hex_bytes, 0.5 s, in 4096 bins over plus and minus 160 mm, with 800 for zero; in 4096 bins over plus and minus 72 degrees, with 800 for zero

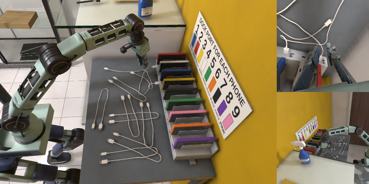R 55 726 762, 20 97 16, -64 1 77, 22. Base. Camera 802, 3 79 61, 100 -4 0

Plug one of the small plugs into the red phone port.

A308C978D7368264ADD72800800800
